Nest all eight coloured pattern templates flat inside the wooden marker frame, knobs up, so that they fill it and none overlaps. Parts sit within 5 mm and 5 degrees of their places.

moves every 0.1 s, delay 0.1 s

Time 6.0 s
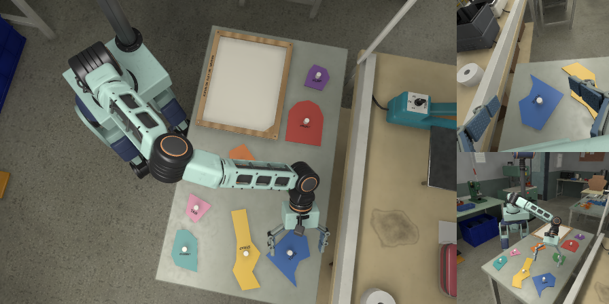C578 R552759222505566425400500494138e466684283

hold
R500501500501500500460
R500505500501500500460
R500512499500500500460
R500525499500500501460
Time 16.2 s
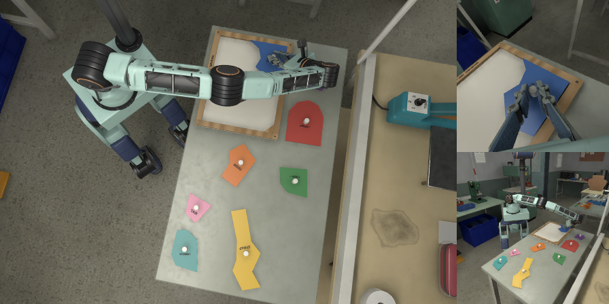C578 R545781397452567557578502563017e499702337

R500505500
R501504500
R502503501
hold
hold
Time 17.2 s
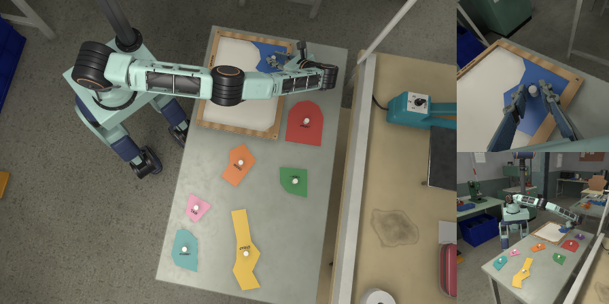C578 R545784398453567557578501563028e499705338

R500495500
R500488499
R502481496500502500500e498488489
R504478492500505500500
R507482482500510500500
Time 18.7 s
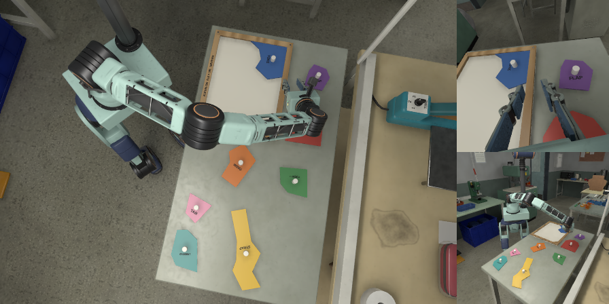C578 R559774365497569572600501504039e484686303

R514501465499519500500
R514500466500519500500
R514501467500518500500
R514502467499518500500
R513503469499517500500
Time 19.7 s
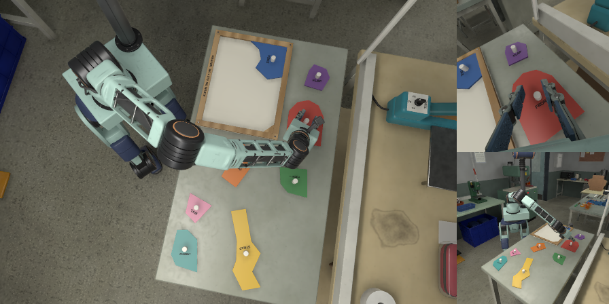C578 R571776336535571561587500450039e472680291

hold
R500503500
R501507500
R502514499e501513497
R502519499
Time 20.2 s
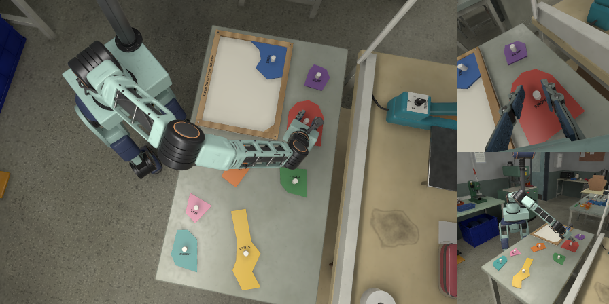C578 R572778336535571561586500450039e473683290

R501517499
R500512500
R500506500
hold
R500500500
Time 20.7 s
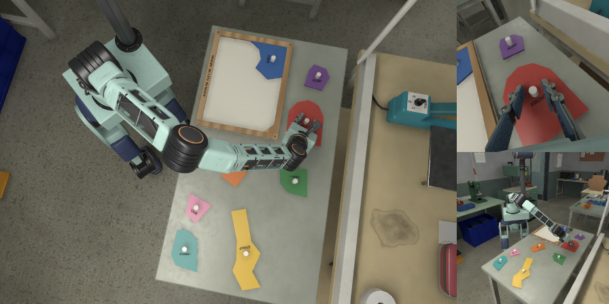C578 R572785335535571561586500450039e474687290

R499500499500500500461
hold
R500500500
hold
hold
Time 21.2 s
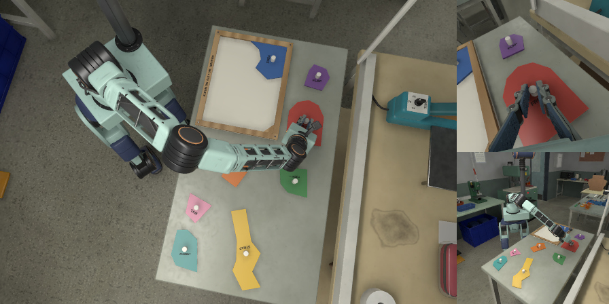C578 R572785335535570561586500450017e474687290

hold
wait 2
R500494500
R499487502500501500500
R494479507500505500500
R488475514500508500500
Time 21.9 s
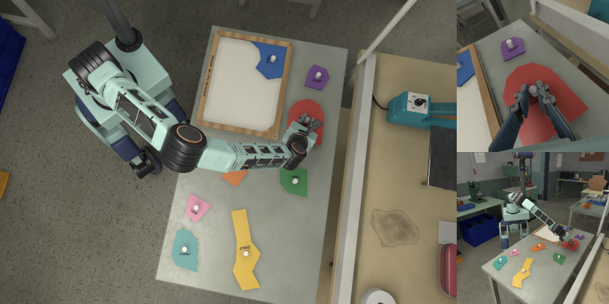C578 R572782336536571561586500448017e473685290

R481477520500513500500
R477483525500516500500
R475492527501517501500
R475499528501517501500
R475501528501517501500
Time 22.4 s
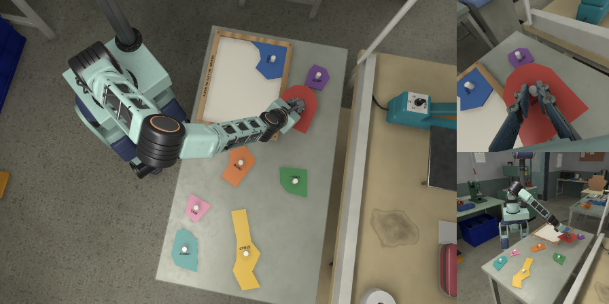C578 R561772349552570548568500426017e464666289

R474500528500517500500
R475501527500517500500e504494508
R475501527500518500500e511497512
R476500527500518501500e516501515
R475500526500518501500e521504520
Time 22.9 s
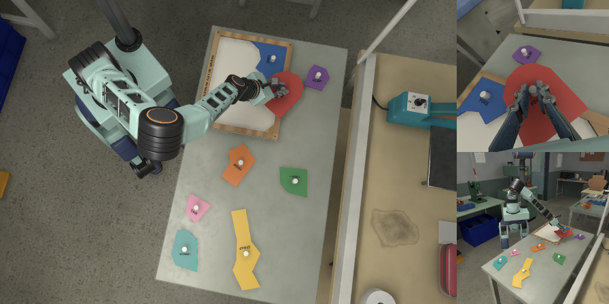C578 R546772366566570526536501407017e466662294

R476500526500517500500
R476500527500517500500
R475500528500518500500
R476500527499518500500
R476500527499518500500
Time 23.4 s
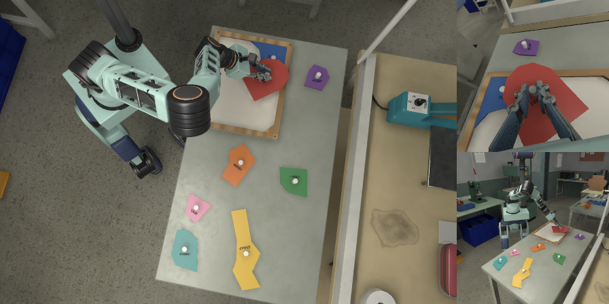C578 R532772381571570502503501400017e482667312

R475500528500518500500
R475500528500519500500
R476500528500519500500e523524556
R476500529500518499500e518526557
R475503527500517499500e512523557
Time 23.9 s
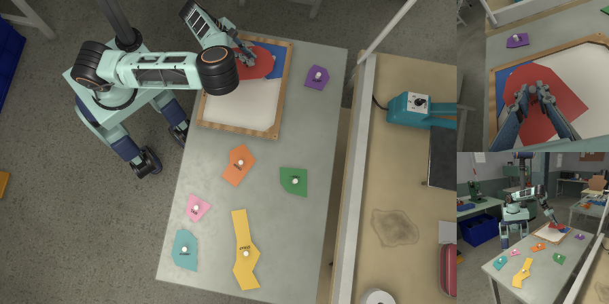C578 R518773396568570477468500405017e496679341

R476510526500516500500e505513559
R480516522500514500500e501512553
R488514515500509500500
R494511507500505501500
R498506502
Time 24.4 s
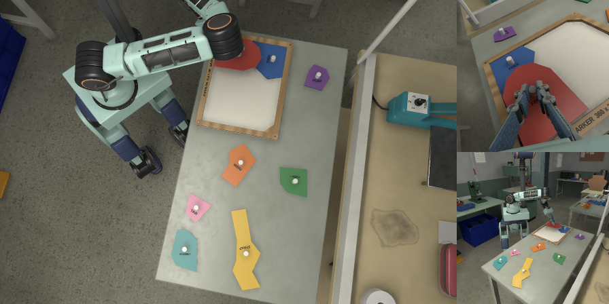C578 R509779406561570462448499415017e497686363

hold
hold
hold
R500500503
R500501505501501500500
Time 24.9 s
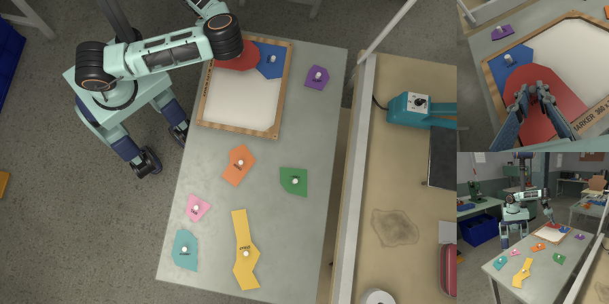C578 R509780407561570462448499415017e497686364

R500502504
R500502501
R500504500
R500505500
R500505500
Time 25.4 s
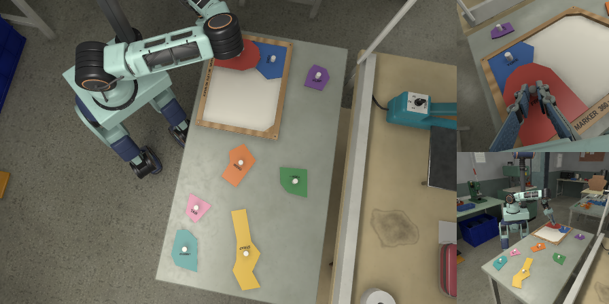C578 R509782408560570462447500415017e497688365

R500505500
R500504501
R499503501
R499501501
hold
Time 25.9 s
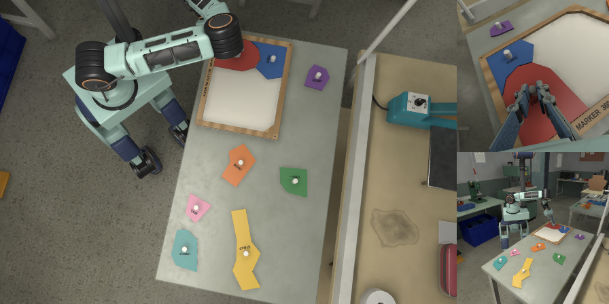C578 R509783408560570462447500415017e497689366

hold
R500501500500500500510
hold
hold
R500500500
R500499500500500500511
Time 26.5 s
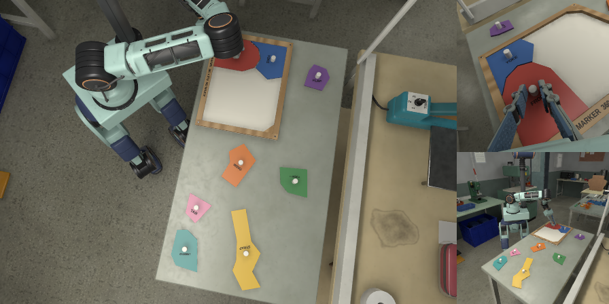C578 R509784408560570462447500415027e497689366

R500494500
R500488499
R501482494e496476495
R503478486e494468489
R507482471e495471474
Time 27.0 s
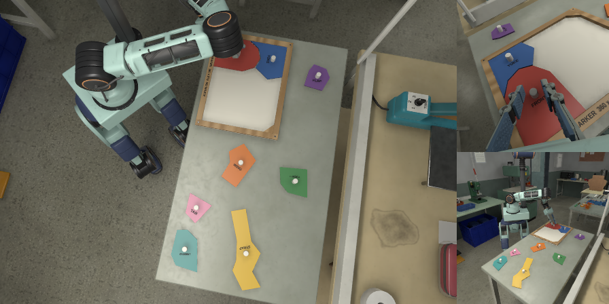C578 R509779407560570462447500415038e497684365

R510489457e497480459
R511495448e495483454
R511499446e492484453
R511501446e490488450
R510500445e487492446
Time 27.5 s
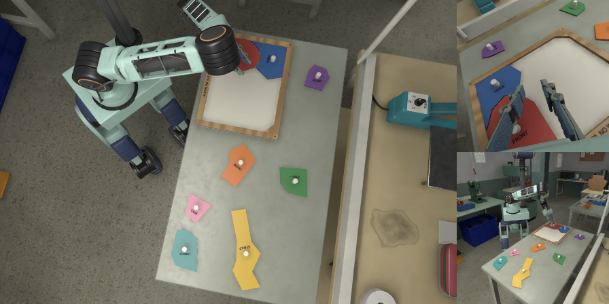C578 R514773384560570462447500415038e494672343

R509500444e483491447
R509500444e478487451
R508501445e474485455
R506500445e470485458
R506500444
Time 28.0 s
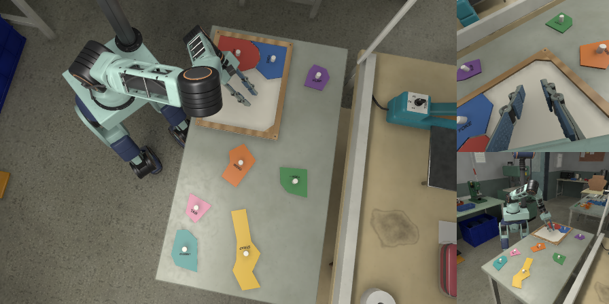C578 R519773354560570463447500415038e483665315

R505500445
R504500445
R503500445
R503500444
R502500445
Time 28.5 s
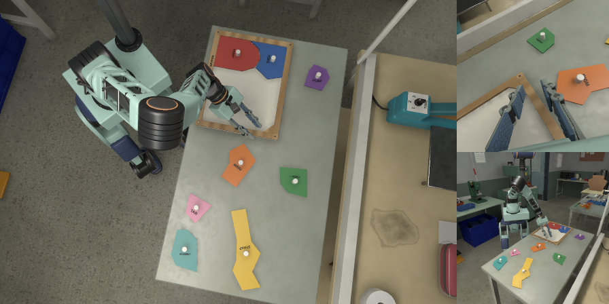C578 R522774320560570463447500415038e459655293

R501500445
R500500443
R499500444
R499500445
R498499446500499500500
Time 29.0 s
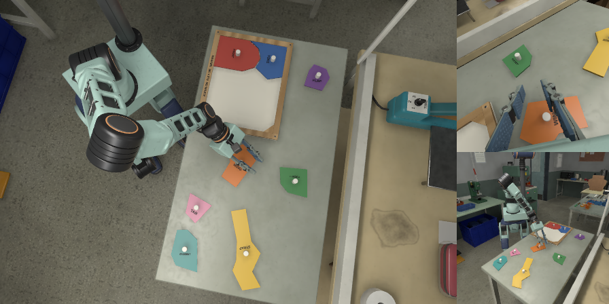C578 R522774292560570463447500415038e443652285

R496499444
R495499444
R495500445
R494500445
R492500445
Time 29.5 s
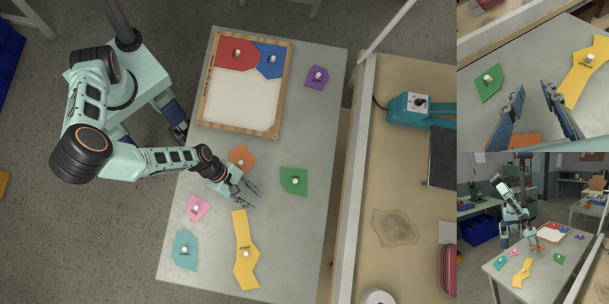C578 R520774262561571463448500414038e428652279

R491500445
R491500446
R490501447
R489503452
R492504464
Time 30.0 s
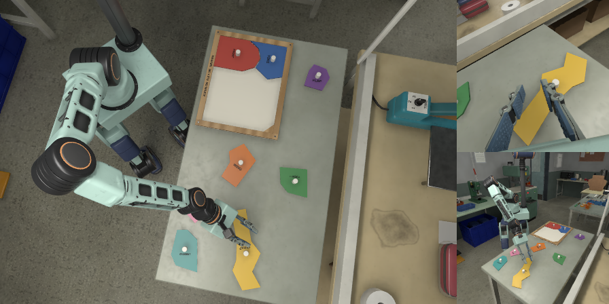C578 R514774229560571463448500414038e417659273

R495504477
R498503490
hold
hold
hold
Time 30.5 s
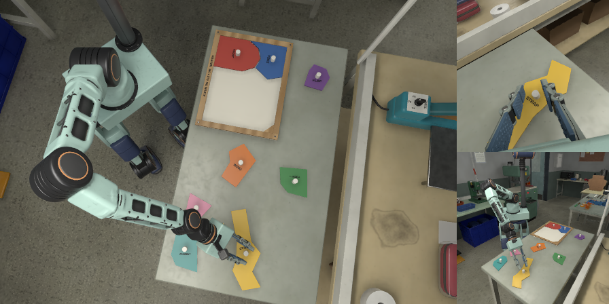C578 R512776220561571463448500414038e415662271

R501502500
R501506499
R501514499
R501520499
R501518499
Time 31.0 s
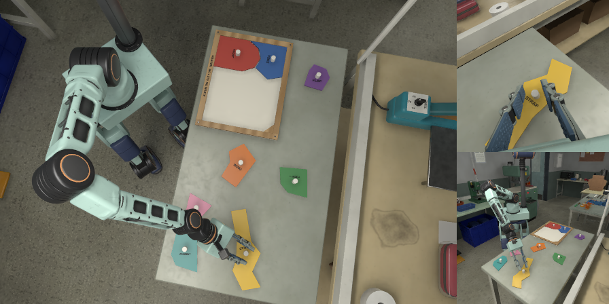C578 R512780220560571463448500414038e416667269

R500512500
R500505500
hold
hold
R500500500500500500462
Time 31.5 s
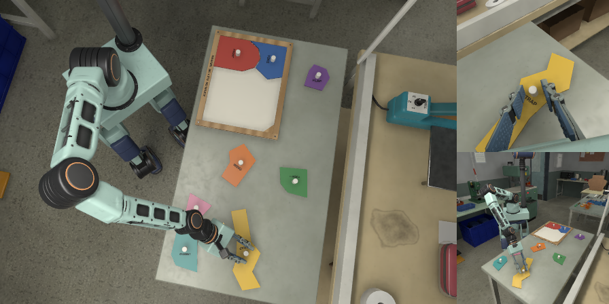C578 R513785220561570463448500414038e416670267

hold
hold
hold
hold
hold
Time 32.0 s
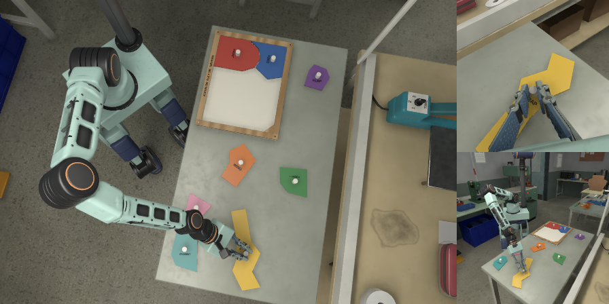C578 R513785220561570463448500414017e416670267

hold
hold
R500494501
R500488503
R502479513499497500500e500480509
R505475526500494500500e497476512
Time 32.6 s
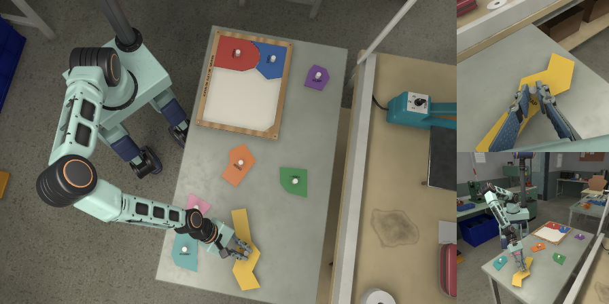C578 R513780222561570464450499413017e415665269

R506478538500491500500e494479511
R507484548500488500500
R508491552500488500500
R507498553501488500500
R507501553501487500500
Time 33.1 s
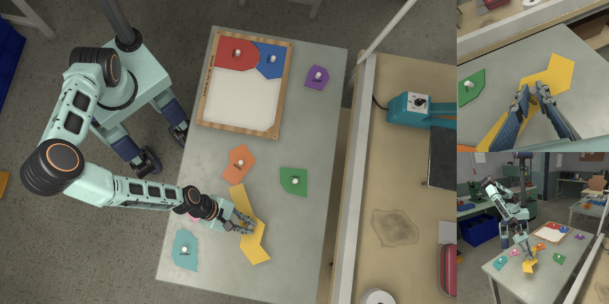C578 R516772245567570475466499406017e413657274

R507500553500487499500
R506500554500488500500
R505501554501488500500
R505500553501487500500
R504500553501488500500
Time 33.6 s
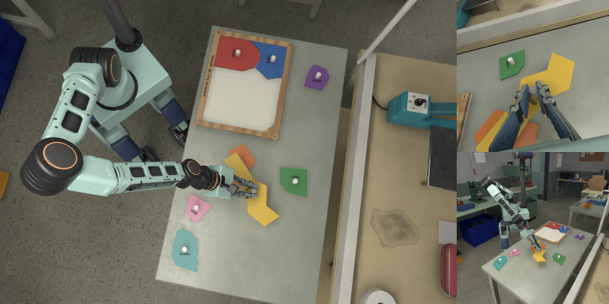C578 R520772274571570491488499401017e413657274

R503500553500488500500e513497503
R503500554500488500500
R503500554500488500500
R503500553500488500500
R502500553501488500500
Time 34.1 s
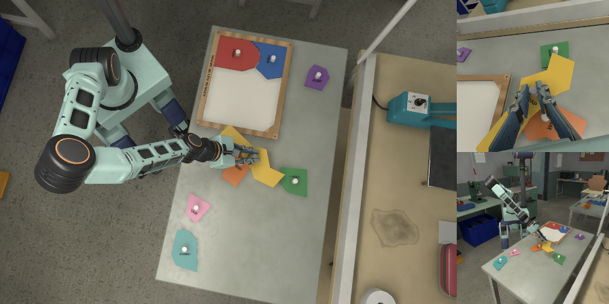C578 R522772307571570509513499401017e422656276

R501501554501488500500
R500500553500488500500
R500500554500488500500
R500500553501488501500
R499500553501488501500e530499512
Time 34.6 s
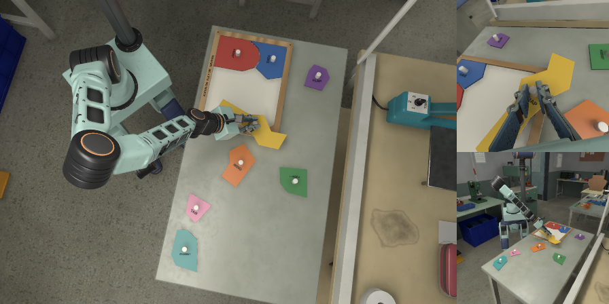C578 R522772334568570523533500406017e432656278

R499500553500489500500e532499514
R499500553500489500500e532501515
R498500554501488500500e533503516
R497502553501488500500e533505517
R497509548500490500500e535512516
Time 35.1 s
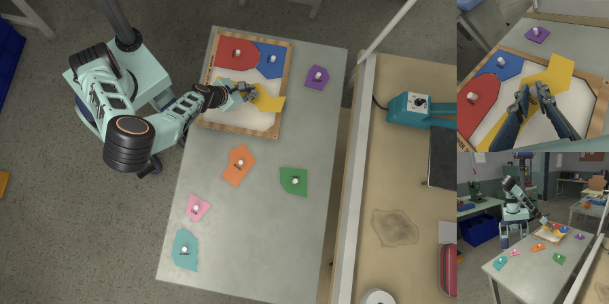C578 R521773366560570539555500416017e454657288

R498514541500491500500e533518513
R498514528500494500500e524518508
R499511513500497500500e514513504
R499507505
R500503501
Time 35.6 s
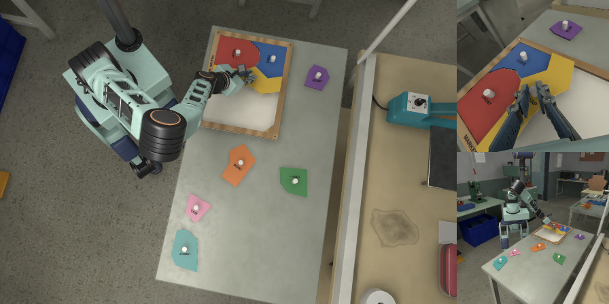C578 R520779379556570545562500422017e466664292

R500501500
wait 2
R500501499
R500502499
R500503500
R500504500
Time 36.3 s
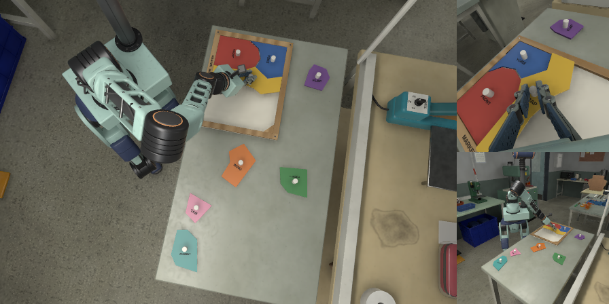C578 R520780379556570545562500422017e466666292

R500505500
R500505500
R501504501
R502503501
hold
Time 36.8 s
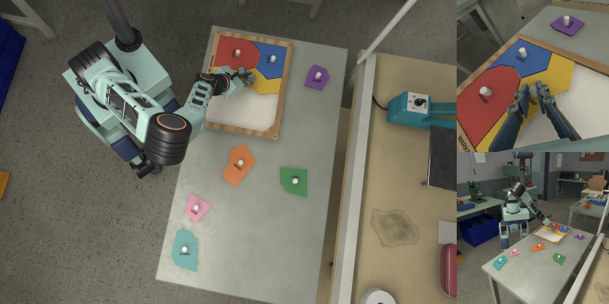C578 R520783380556570545562500422017e467668291

hold
R500501500500500500511
hold
hold
hold
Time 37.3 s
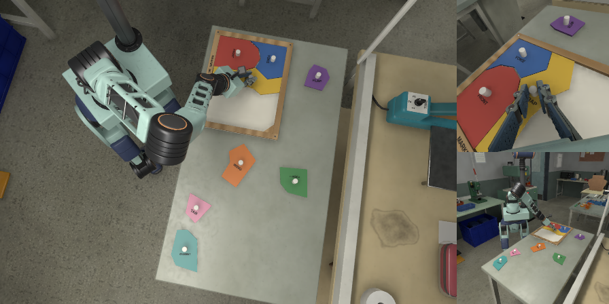C578 R521783380556570545562500422028e468669291

R500497500500500500511
R500492500
R499485497
R498479491
R496480479500501500500
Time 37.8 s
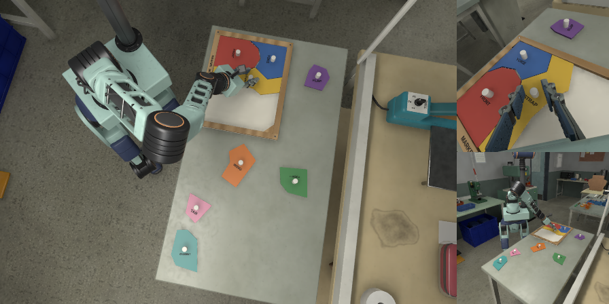C578 R520778379556570545562500422039e463662291

R494487465500502500500
R492494454500503500500
R491499450500503500500
R490500449500503500500
R489501448500503500500
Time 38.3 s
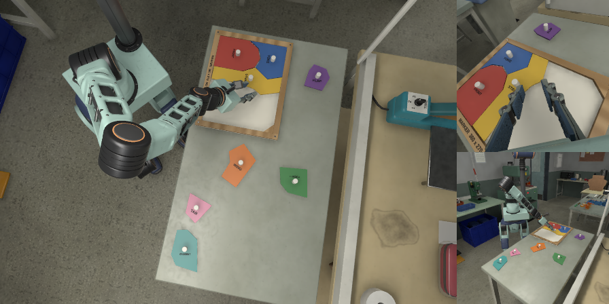C578 R517773360557570542559500419039e445658282

R487501448500504500500
R487501448500504500500
R487500449500503501500
R486500449500503501500
R485500449500504500500
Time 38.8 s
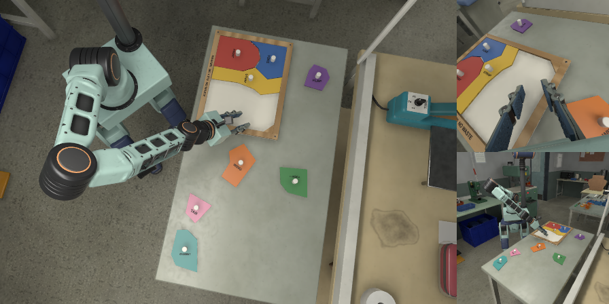C578 R510773331560570539554500416039e416661272

R484501449500504500500
R484501450499504500500
R484500450499504500500e463509502
R482500451500503501500e465511503
R481501450500503501500
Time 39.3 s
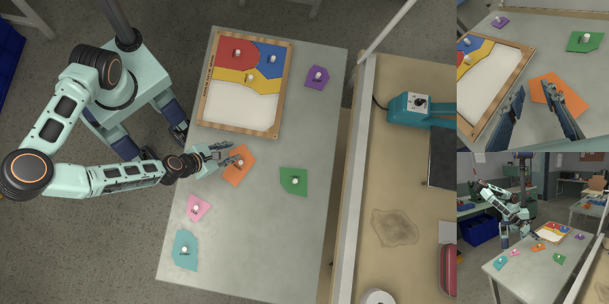C578 R500773300562571534547500412039e389666271

R481500451499504500500
R480500451499504500500
R479500452500504500500
R478500451500504500500e478511504
R477500452500504500500e482511503
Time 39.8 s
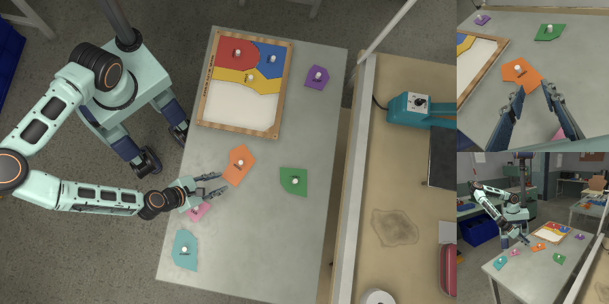C578 R488774273564571529541500409039e375672274

R476501452500504501500e485510503
R475501453499503501500e488510502
R475500453499504500500e489510502
R474500454500504500500e491511501
R473500455500504500500e494511500
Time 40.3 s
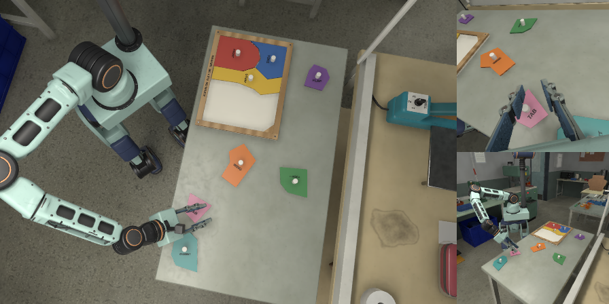C578 R474774247566571525535500406039e368679275

R473501456499504500500e496511499
R473503457499504501500e498513497
R477504465
R485505477500502500500
R492504487
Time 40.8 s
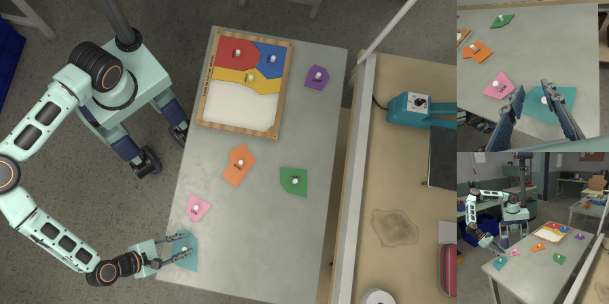C578 R460775226567572521530501405039e367685273

R497502495
hold
hold
R501503499
R501507498
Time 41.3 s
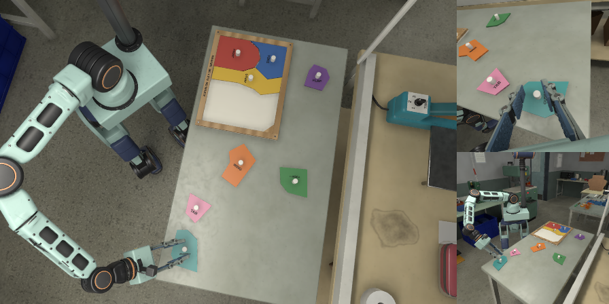C578 R459776224567571521529501404039e368686273

R501514498
R501520498
R501518499
R500512500
R500506501
